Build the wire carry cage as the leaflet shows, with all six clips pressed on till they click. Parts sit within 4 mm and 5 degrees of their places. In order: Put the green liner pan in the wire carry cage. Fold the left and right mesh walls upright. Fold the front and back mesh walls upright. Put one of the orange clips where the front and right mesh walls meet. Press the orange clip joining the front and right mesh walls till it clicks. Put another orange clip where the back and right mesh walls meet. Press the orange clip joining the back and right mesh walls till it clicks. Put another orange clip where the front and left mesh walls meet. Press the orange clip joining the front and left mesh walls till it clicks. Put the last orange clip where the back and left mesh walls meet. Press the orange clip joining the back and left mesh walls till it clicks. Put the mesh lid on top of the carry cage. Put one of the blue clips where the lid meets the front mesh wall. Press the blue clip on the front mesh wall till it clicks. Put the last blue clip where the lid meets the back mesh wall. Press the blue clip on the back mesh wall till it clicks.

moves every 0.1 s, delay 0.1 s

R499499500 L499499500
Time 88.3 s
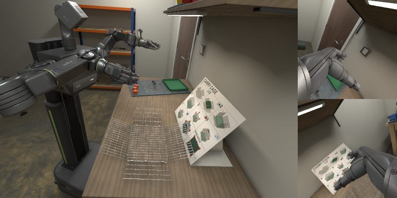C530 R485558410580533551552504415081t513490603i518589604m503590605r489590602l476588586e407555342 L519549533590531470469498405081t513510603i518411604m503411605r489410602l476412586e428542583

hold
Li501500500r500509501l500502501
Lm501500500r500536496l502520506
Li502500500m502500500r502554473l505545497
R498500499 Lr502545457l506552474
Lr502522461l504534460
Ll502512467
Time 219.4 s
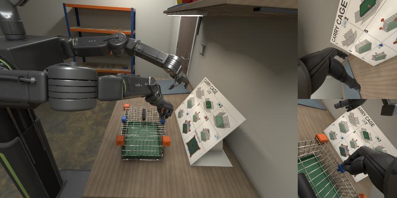C530 R523604393501600501592499539000t513537603i520540605m504540604r492535549l482534544e462537323 L547587442485587548406502466081t513510603i520411604m506410605r492466555l482467550e465535447

hold
R498514500
R498516500
R498517500
hold
R498518500
R498516500
R498508500
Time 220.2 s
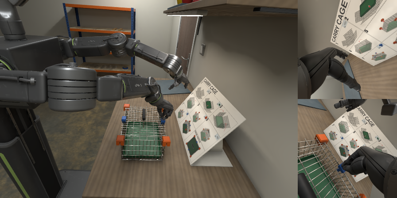C530 R523604393501600501592498539000t513537603i520540605m504540604r492536547l481535543e462537323 L547587442485587548406502466081t513510603i520411604m506410605r492466555l482467550e465536447

R498498500
R498489500
R497480500
R496479500i498495498
R496485500
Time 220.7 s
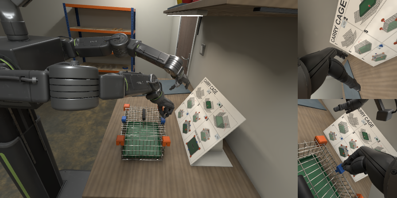C530 R524601393500600500592500540000t512538603i520540605m504540604r492536547l481535543e462536322 L548587442485587548406502466081t513510603i520411604m506410605r492466555l482467550e465535447

hold
hold
hold
hold
Rt501502499i499499499m501499499r500501499l500501499
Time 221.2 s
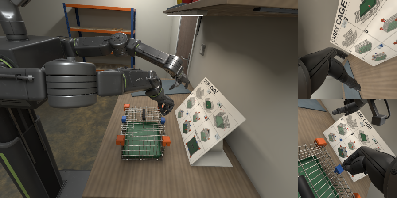C530 R523598393500600500592500540000t512538603i520540605m504540604r492536547l481535543e461534322 L548587442485587548406502466081t513510603i520411604m506410605r492466555l482467550e465535447

R498499498t501500500i499500500m501500500r499500500l500500501
R495495491500501500500t500489502i502511502m501511503r500499501
R493491482500503500500t499468503i503530503m501529504r500499503l501498504e495492486
R489486472500505500500t500456500i501541500m501545501r500498507l501499504e491487477
R486483464500507500500t500462498i500537497l500499503
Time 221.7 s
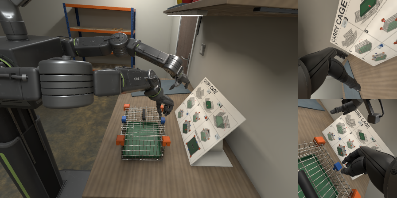C530 R522596389500600500593500538027t512519607i523559608m505558608r492535549l482534545e461533319 L548587442485587548406502466081t513510603i520411604m506410605r492466555l482467550e465535447

R484481460500508500500i497522495m500523496
R484481459500508500500i498509497r500499502l500500501
R486483465499506500500r500500502l500500501
R489486472499505500500
R493491482l500500501
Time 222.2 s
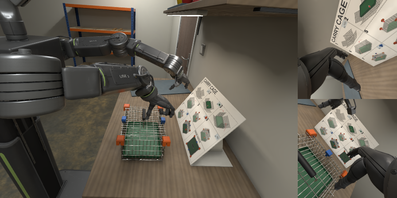C530 R516589373501600500596499528081t512490603i520589604m506589605r491534555l481534548e453527305 L547587442485587548406502466081t513510603i520411604m506410605r492466555l482467550e465535447

R496495491
Rl501500501
R498499499l501499502 L498499501
R498499500l501500501
Rl500500501
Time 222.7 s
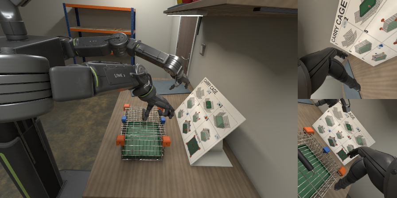C530 R515587369500600500597500526081t512489603i520589604m506590605r491534556l482533549e451526301 L548587442485587548406502466081t513510603i520411604m506410605r492466555l482467550e465535447

hold
Rl500499500
hold
R499500501
hold
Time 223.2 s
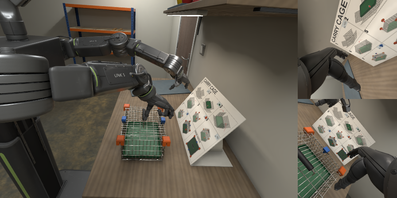C530 R514587369500600500597500526081t512489603i520589604m506590605r491534556l482533550e451526301 L548587442485587548406502466081t513510603i520411604m506410605r492466555l482467550e465535447

hold
R499499501
hold
hold
hold
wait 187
done
